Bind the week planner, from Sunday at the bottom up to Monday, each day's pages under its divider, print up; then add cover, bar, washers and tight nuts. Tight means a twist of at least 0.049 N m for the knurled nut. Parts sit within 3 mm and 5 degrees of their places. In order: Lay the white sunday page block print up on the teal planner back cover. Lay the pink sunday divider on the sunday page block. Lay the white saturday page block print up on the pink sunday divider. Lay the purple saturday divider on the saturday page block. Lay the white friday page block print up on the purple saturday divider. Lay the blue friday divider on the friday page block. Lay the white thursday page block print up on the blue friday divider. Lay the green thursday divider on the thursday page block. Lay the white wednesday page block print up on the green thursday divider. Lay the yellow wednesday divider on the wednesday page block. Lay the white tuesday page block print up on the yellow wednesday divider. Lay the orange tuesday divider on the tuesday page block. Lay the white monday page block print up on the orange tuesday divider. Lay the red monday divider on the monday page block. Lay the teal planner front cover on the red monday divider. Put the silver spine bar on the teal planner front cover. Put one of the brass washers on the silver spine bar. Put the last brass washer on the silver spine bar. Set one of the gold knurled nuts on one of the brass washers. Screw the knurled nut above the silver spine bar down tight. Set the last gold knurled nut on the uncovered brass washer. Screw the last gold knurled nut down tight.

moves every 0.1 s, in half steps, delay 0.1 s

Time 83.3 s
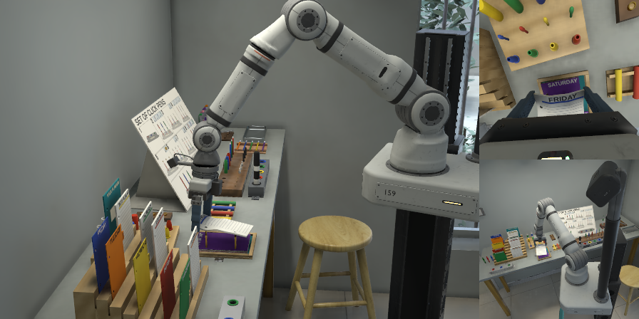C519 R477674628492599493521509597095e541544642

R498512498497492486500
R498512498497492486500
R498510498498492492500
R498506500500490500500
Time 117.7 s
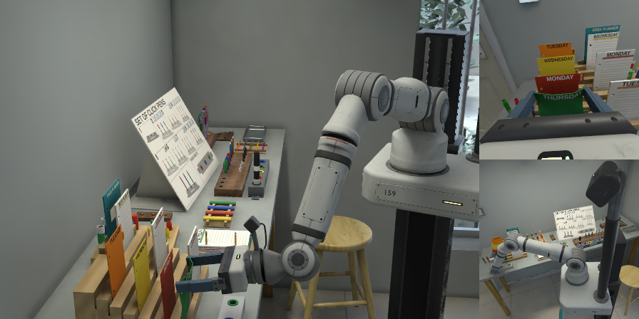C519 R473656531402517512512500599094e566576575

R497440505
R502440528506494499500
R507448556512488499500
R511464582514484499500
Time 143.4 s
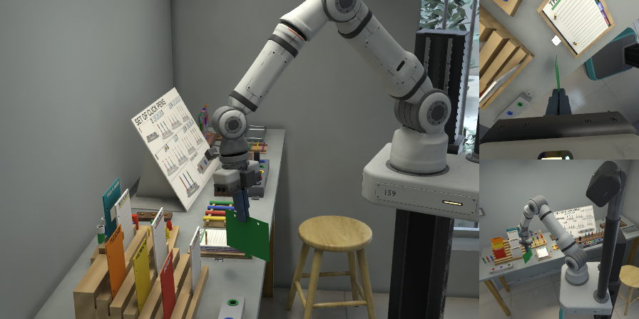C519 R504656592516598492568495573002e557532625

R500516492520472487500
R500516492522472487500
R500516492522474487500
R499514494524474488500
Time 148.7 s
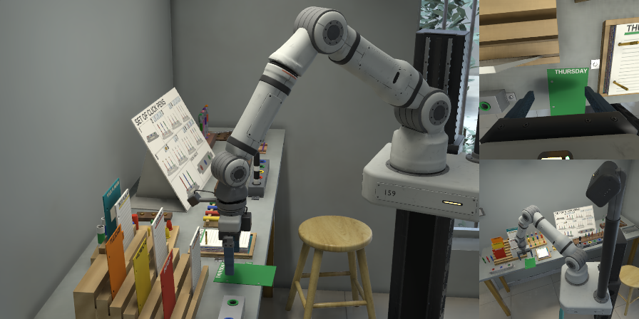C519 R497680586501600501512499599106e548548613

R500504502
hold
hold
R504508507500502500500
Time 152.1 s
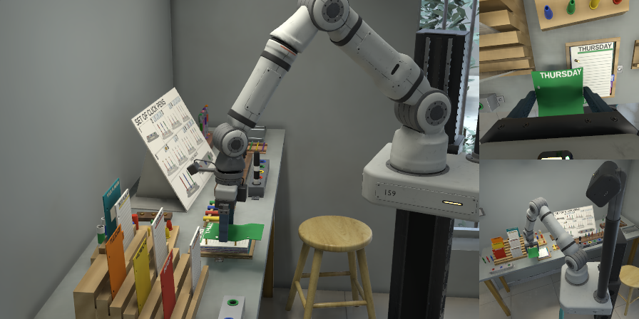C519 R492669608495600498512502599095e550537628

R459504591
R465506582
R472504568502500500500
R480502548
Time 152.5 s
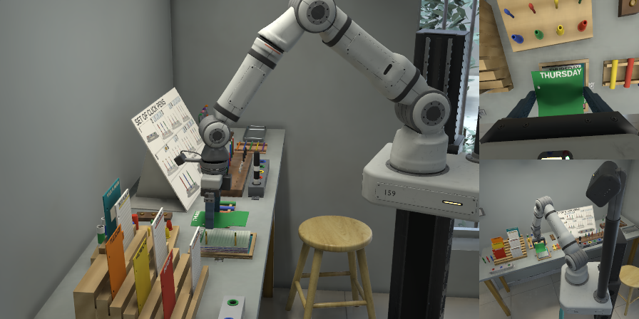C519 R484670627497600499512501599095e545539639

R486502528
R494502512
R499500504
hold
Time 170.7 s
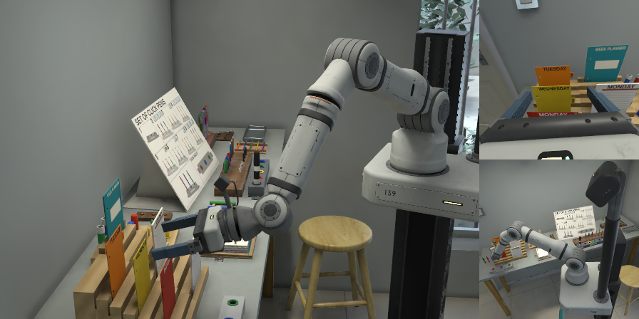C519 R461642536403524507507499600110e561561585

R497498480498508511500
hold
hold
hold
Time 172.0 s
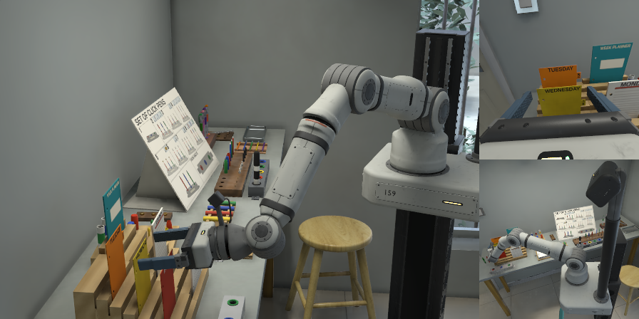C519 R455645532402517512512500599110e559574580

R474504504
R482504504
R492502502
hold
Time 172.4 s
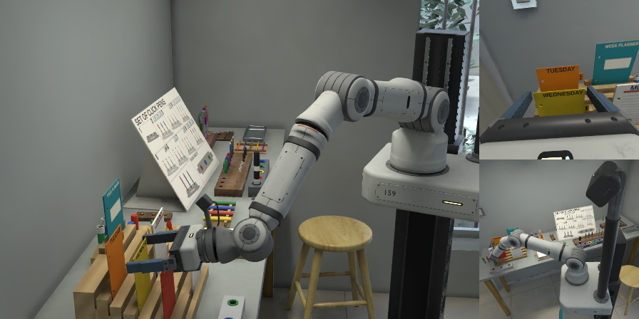C519 R450646533402517512512501599110e557578581

R500498500500500500484
hold
hold
hold
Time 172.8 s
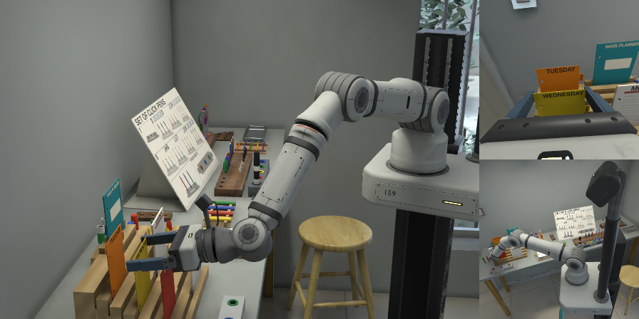C519 R450646533402517512512500599097e556578581

R502500500500500500497
hold
hold
hold
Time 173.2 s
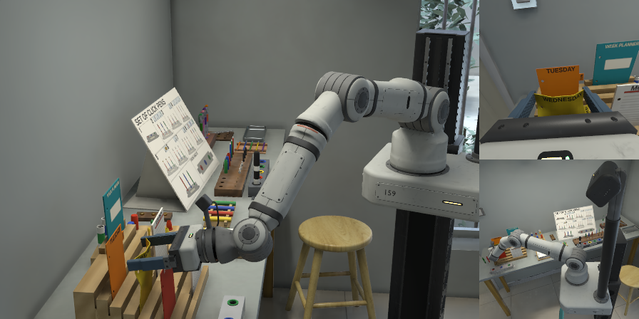C519 R450646533402517512512500599092e557578581

R500488502
R500474502
R500454502500500500503
R502436500
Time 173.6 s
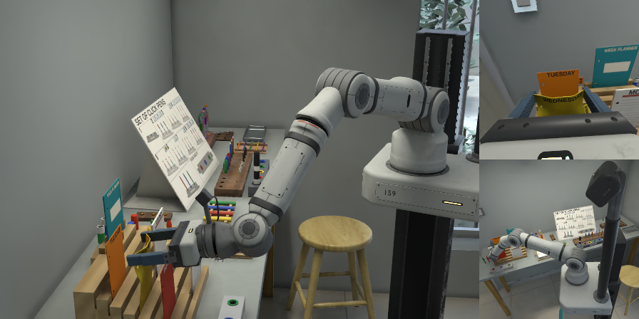C519 R450643533402517512512500599092e557576581

R508414498
R515402501502500500500
R521396510502500500497
R524402523504498499500
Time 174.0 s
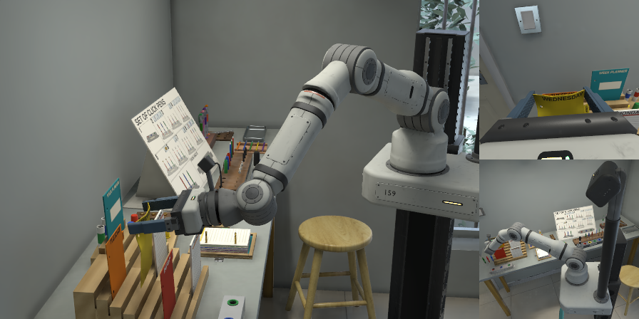C519 R453624533402518512512500599095e560564584

R529432555510496500500
R534466585515494501500
R535490601515492501500
R536500603514492499500
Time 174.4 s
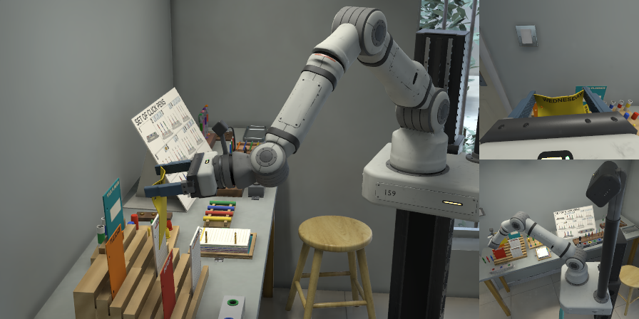C519 R459612546402517509508492599092e566546593

R536504605512492497500
R536504605510492498500
R536506605507492496500
R538508602507492496500
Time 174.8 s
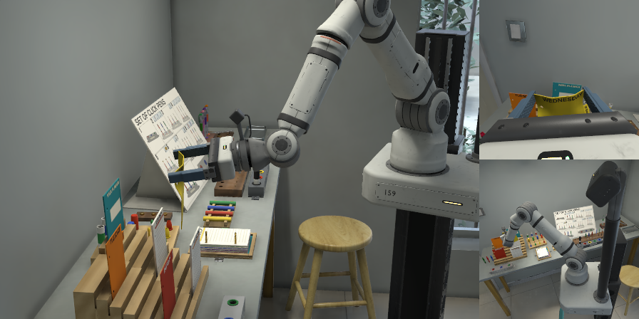C519 R467612568402518504501483599092e569532605

R537512600505492495500
R535518601503492493500
R535528599498490492500
R535538597496488491500
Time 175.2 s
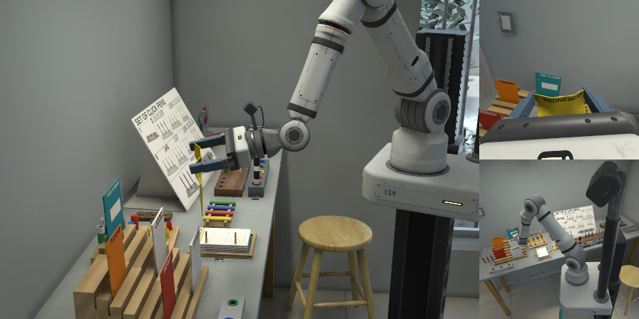C519 R475616590402522497493481598092e572523618

R533548591493488487500
R532558585490488484500
R533566581487488480500
R532572577484488477500
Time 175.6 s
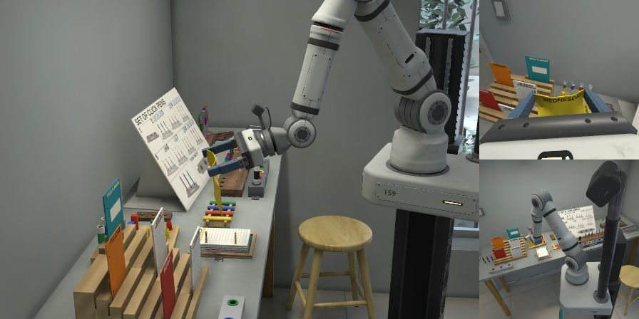C519 R482627609406531487482488598092e569521629

R533582562488492474500
R527592545493496471500
R502590518501498467500
R475580500506500464500
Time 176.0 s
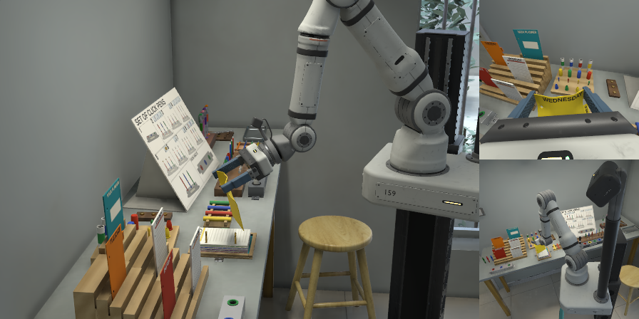C519 R488645621415548479476500597092e560525638

R467564497504506464500
R470550503500510463500
R478536511494514464500
R485526516490518467500
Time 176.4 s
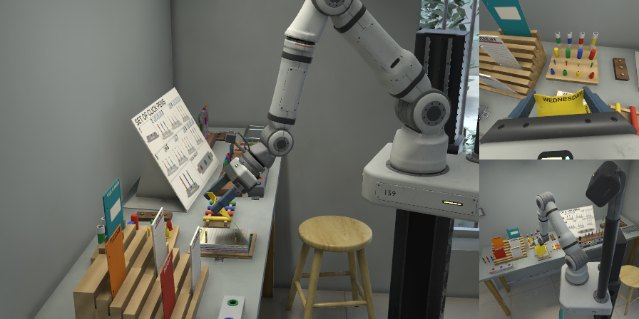C519 R482658621430569483481505598092e555529638

R491522516491522469500
R494520518493522471500
R496522517493522471500
R498522519493522471500
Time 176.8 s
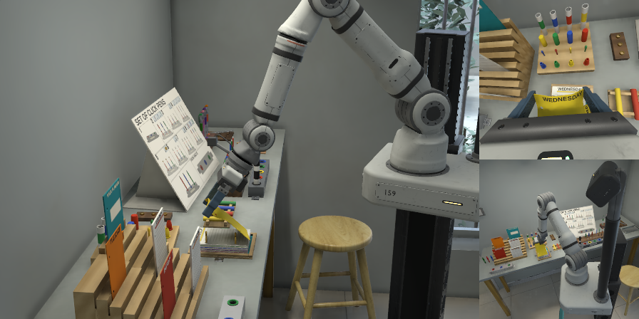C519 R480663625445582488499514599092e553530640

R502522518495524470500
R504522518497524470500
R504520516497524470500
R506518517500524471500
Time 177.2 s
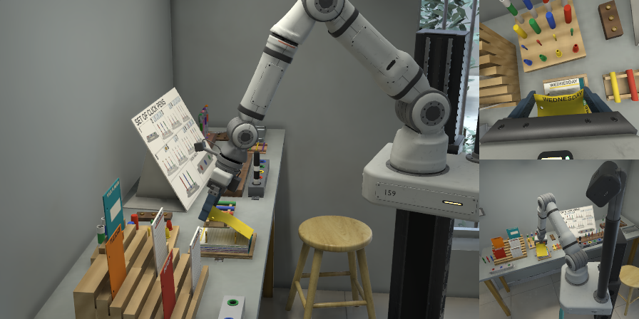C519 R480668629463592493520515597092e550533641

R508518517503524470500
R510516516505524470500
R509514514504520474500
R507512511503516479500
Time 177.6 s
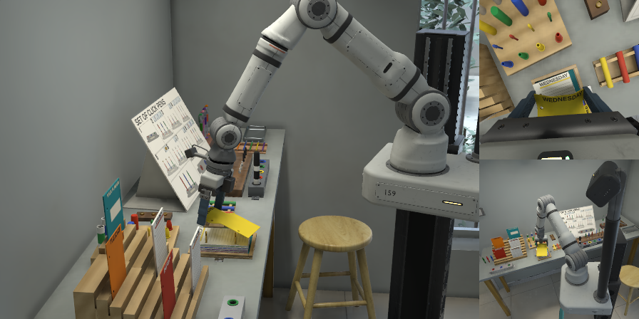C519 R482672632483599500539506592092e546537641

R506508507503512485500
R503504503502508491500
R502502502503504495500
hold
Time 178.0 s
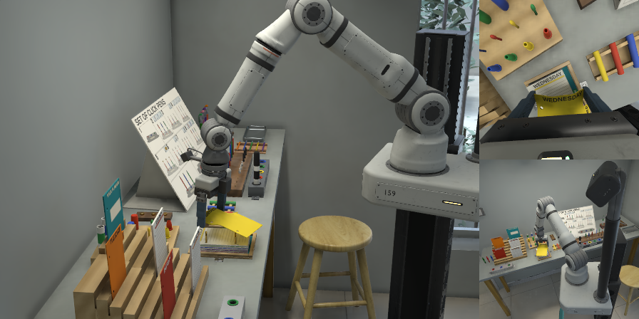C519 R483673634493600503547501588092e544540641

R500500500
hold
R500500500498498500500
R495500495498492500500
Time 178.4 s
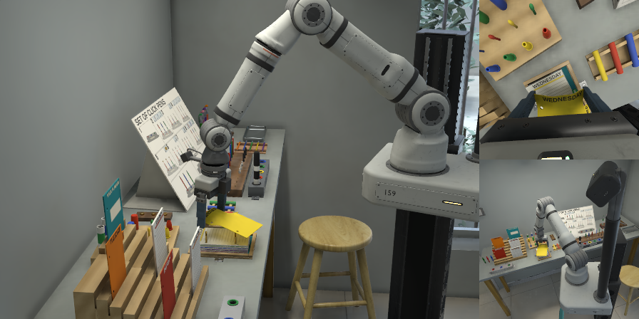C519 R483673634493600504547500588092e543541641

R490502490498486500500
R481506482498476498500
R476508477498468498500
R477506479498470500500
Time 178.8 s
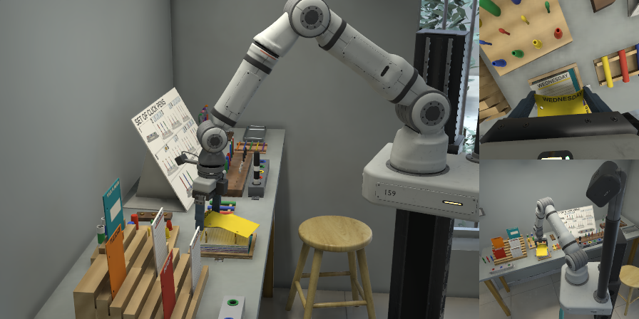C519 R480674631493600501534501594092e542542640

R484504485498478498500
R492506492497486495500
R495510497498490490500
R498514498497492486500
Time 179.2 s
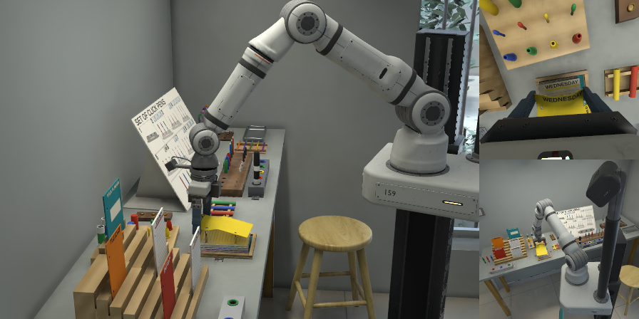C519 R477676628496600498520502598092e540546639

R498512498497492486500
R500510498498490492500
R498506498500490500500
R498502498501492506500
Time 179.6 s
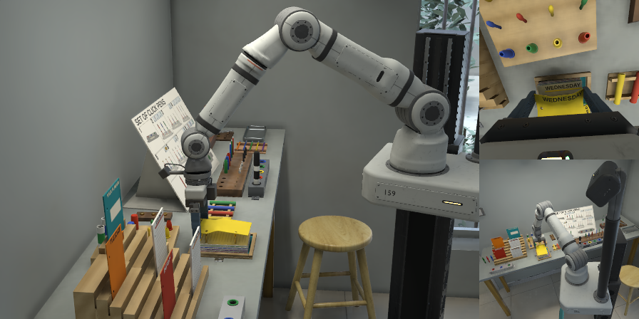C519 R477678627504600497513503599092e537550640

R498502500502494508500
R498504500502498508500
R500506500499502506500
R500506500499504504500
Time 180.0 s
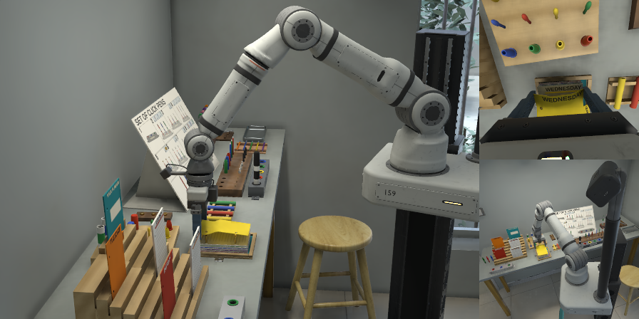C519 R476679627498600498510502599092e537550639

R500502502
R500502500
R500502500500498500500
hold
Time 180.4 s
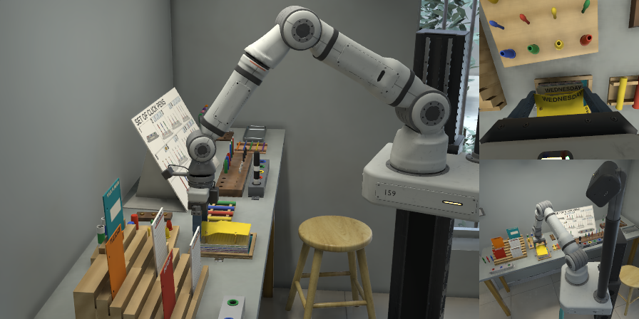C519 R476680627497600498511503599092e537550639

hold
R498500500
R496500501
hold
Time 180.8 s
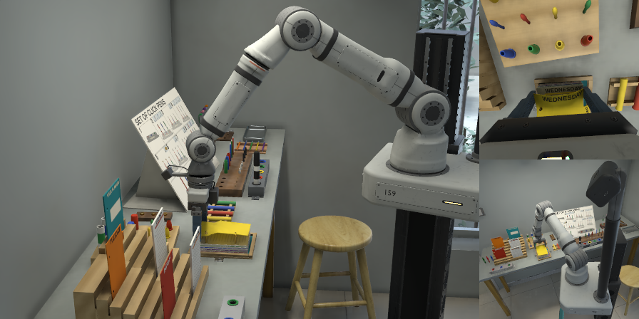C519 R476680627497600498511503599092e537550639

hold
hold
R500500500500500500518
hold
hold
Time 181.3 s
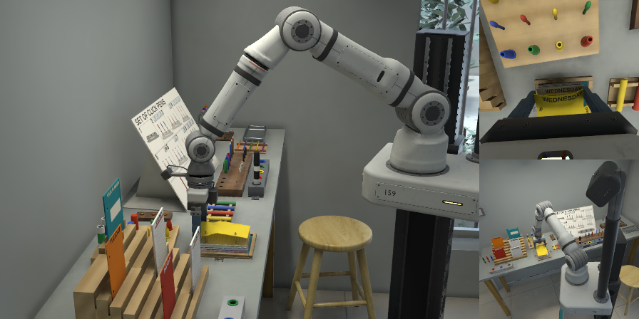C519 R476680628497600498510503599092e537550639

hold
hold
hold
hold
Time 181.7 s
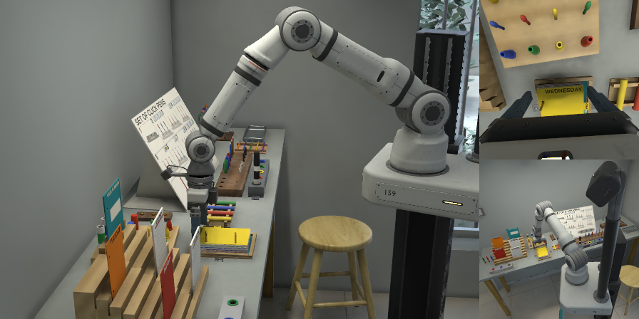C519 R476680627497600498510503599110e537550639

hold
R500498502
R501494504
R500490500498500502500
R500486492497500507500
R500478484493502514500
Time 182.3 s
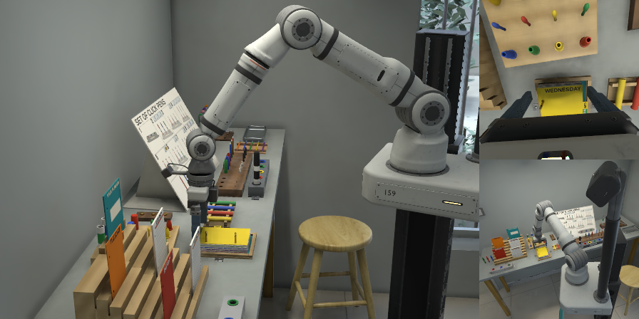C519 R476679628496600497511503599110e538549640

R500468475490506521500
R501456467488506529500
R501452459487506534500
R501450452490506535500
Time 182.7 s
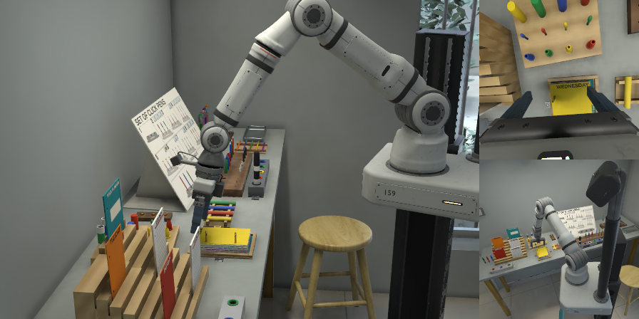C519 R476671622478597490513513598110e543541639

R498452447492506537500
R499454441494504536500
R498456437498502535500
R495458433500502537500
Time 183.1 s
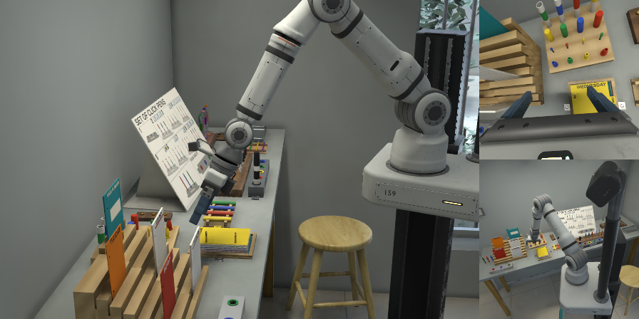C519 R476661610453587487512521597110e552533634

R496460429503502538500
R500466428505502538500
R502470430505504538500
R507478433508504537500
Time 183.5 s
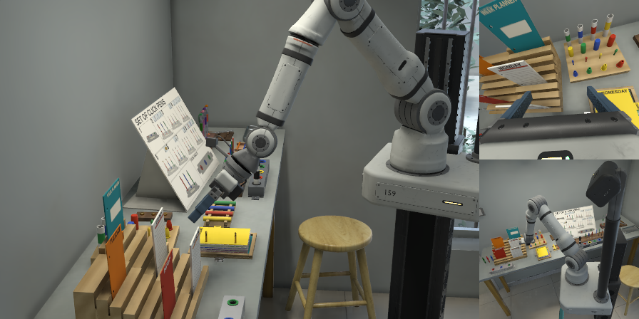C519 R475653595430571490507521597110e558531624

R511486434510504535500
R516494437514506534500
R519500440516506533500
R524506443518506533500
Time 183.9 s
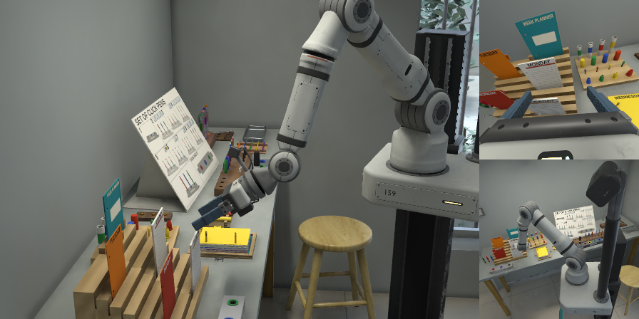C519 R478651581414551498507514599110e561536610

R527512447518508533500
R525514455517508529500
R521514464514508524500
R515508476510506516500
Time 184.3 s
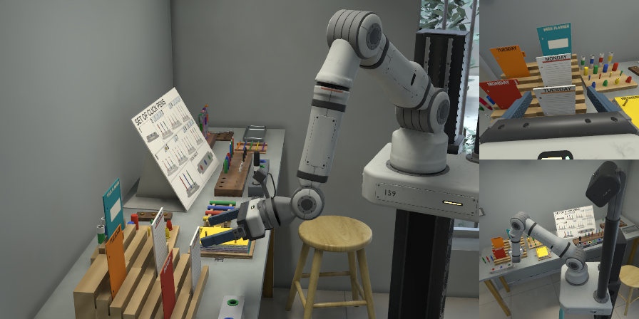C519 R483653570405531509510503599110e563547594

R511506485507504511500
hold
hold
hold
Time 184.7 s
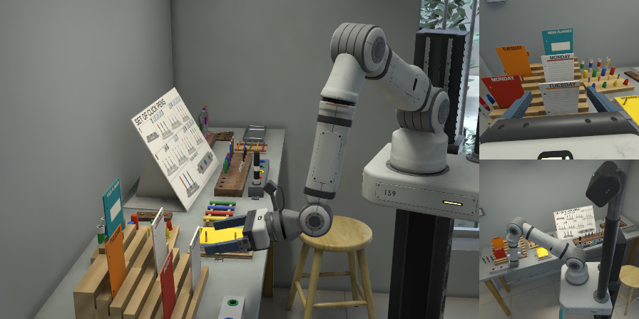C519 R485654568404524512513500599110e565553587

hold
R498508500
R496518501
R492534500
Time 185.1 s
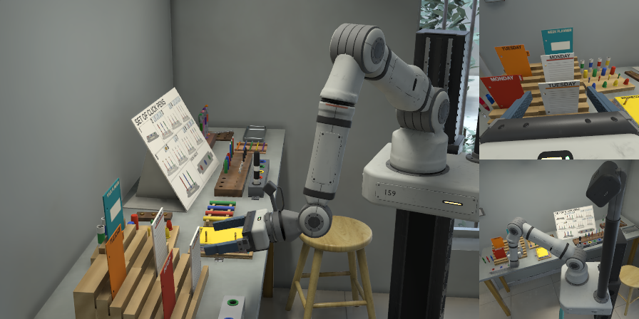C519 R485656568404524512513500599110e564554587

R490548500
R486558503
R484556504
R476540503
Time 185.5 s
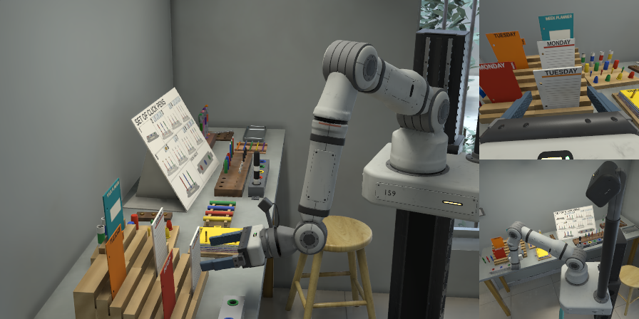C519 R482666568404524512513500599110e561562585

R470522503
R472510504
R481506504
R490502500
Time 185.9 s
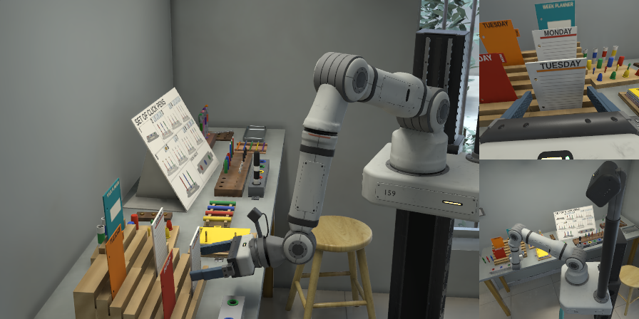C519 R477671569404524512513500599110e556569585

hold
R500498500
R500498502500500500484
hold
hold
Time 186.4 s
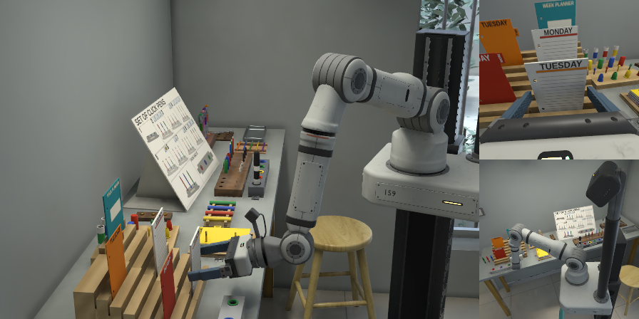C519 R476671569404524512512500599110e556569586

hold
hold
hold
hold
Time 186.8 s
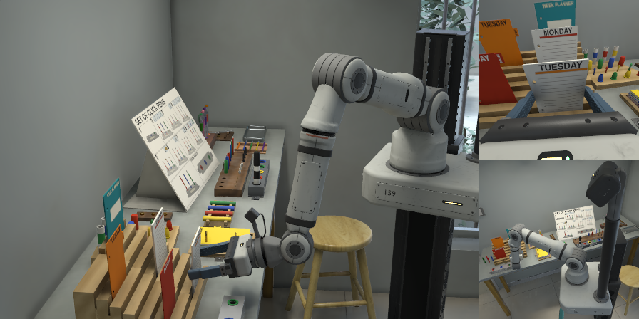C519 R476671569404524512513500599097e555569586

hold
R502488500
R502476500
R500454500
R499442504500498498500
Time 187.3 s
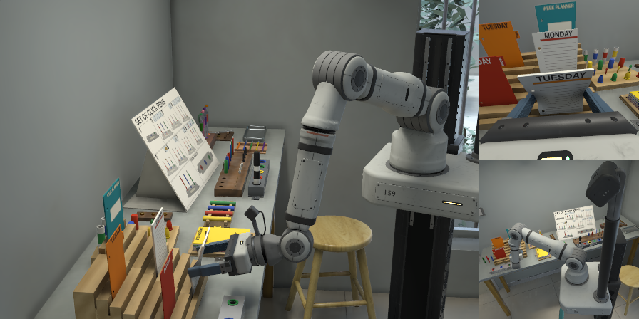C519 R476669569404524512512500599095e556567586

R500444516498496490500
R501456531494494481500
R503478540491492471500
R505500548490492465500
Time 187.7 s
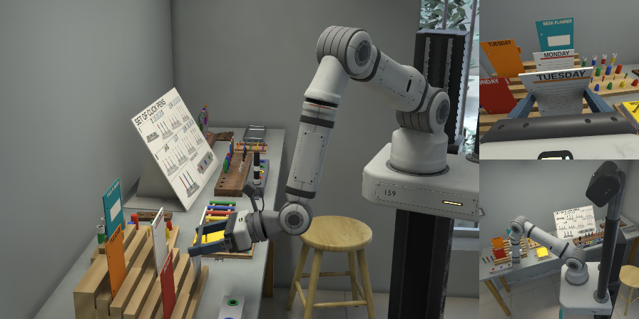C519 R476658572405531509510502600095e558554593

R508510552490492465500
R508508554488494466500
R509508555488496464500
R509508557488496464500
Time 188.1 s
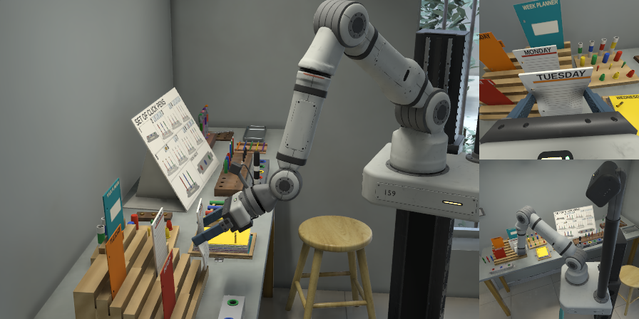C519 R477658583416554500505508600095e558541606

R510508559488496464500
R510506561488498464500
R510506561490498463500
R510506561492498463500
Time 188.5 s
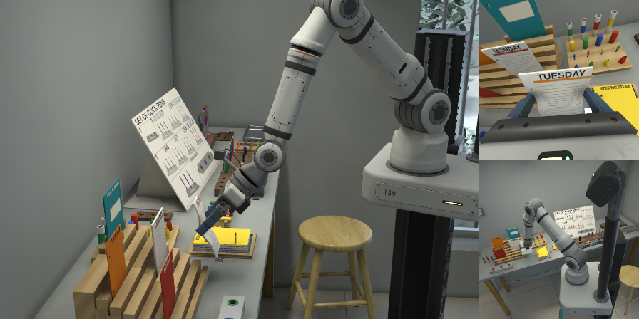C519 R479660595433574492506516599095e557534620

R510506563492498463500
R511504565493498463500
R513508567495498462500
R513512565497498462500
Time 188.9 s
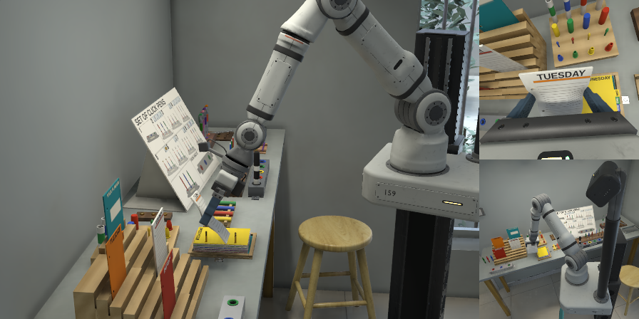C519 R481661609456589486509520598095e555530633

R512516563500498463500
R512518561504498462500
R511520559506498462500
R511522557506498464500
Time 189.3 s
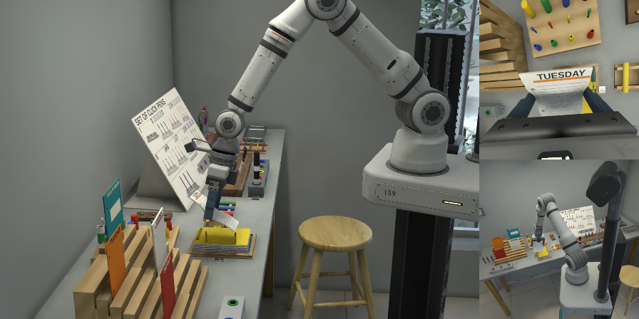C519 R484664622483597485513517598095e550533641

R511526555508496463500
R510526553510496465500
R510524545511496469500
R508520537510498473500
